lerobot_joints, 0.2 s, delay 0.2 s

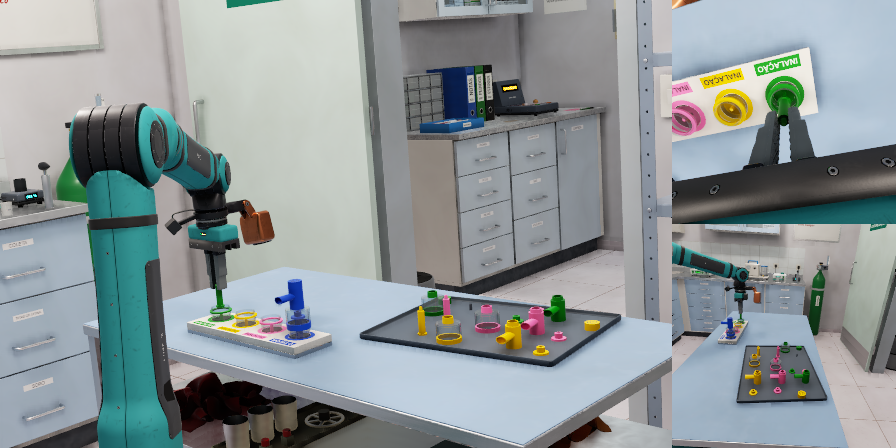R joints -36 1 105 0 74 41, 548 350 98, 0 0 -100, 9 100 0, 12. Camera -708 -1081 530, 74 65 -17, 64 -76 -8
{"j1.pos": -35.7, "j2.pos": 1.4, "j3.pos": 104.8, "j4.pos": -0.1, "j5.pos": 73.9, "j6.pos": 40.9, "grip.pos": 11}

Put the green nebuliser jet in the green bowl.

{"j1.pos": -35.7, "j2.pos": 2.1, "j3.pos": 107.6, "j4.pos": -0.1, "j5.pos": 70.4, "j6.pos": 41.0, "grip.pos": 8}
